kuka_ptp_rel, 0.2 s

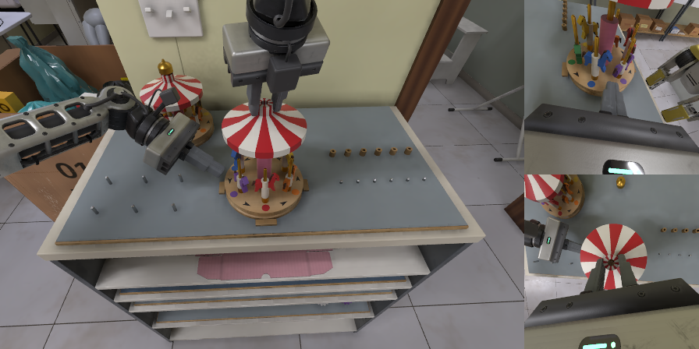R joints 115 21 -100 102 -86 76 65, 456 -16 215, 33 9 -94, 27 -96 0, 25. L joints 68 38 -82 73 -43 71 -91, 464 77 65, -28 -82 -50, -95 32 0, 0. Torso joints 440. Base. Head -2 48. Camera 119 -2 432, 67 -2 -74, -3 -100 0

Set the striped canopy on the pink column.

R: PTP_REL {A1 -1.53, A2 0.08, A3 -1.19, A4 1.05, A5 -2.09, A6 -1.45, A7 1.21}
R: GRIP(0.0)
L: PTP_REL {A1 0.01, A2 0.01, A3 0.00, A4 0.05, A5 -0.01, A6 -0.03, A7 0.03}
